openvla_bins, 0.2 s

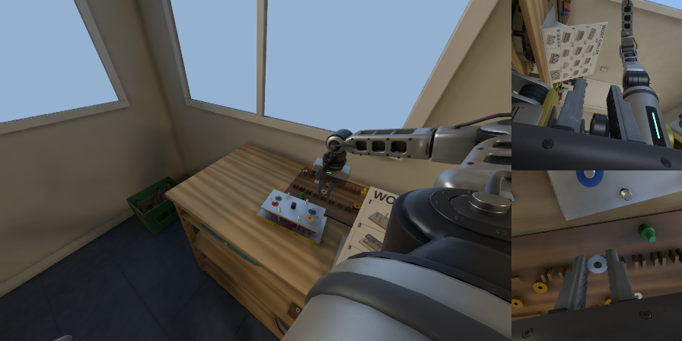R 255 76 635, 3 77 64, -86 -31 42, 22. L -251 239 224, 92 -23 32, 0 -80 -60, 25. Base. Camera 1326, 0 -81 -59

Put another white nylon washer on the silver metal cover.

102 137 106 128 128 128 1 128 128 128 128 128 128 57 128 128 128
